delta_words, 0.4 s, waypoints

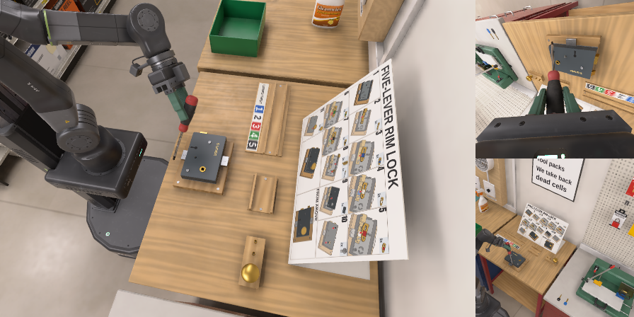R -155 582 447, 34 72 -61, 23 56 80, 32. Base. Camera 1672, -3 88 47, 100 4 0

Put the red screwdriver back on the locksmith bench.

R right 17 down 44 away 61 tipnear 11 ccw 23 tipleft 23 close 32 B500500500
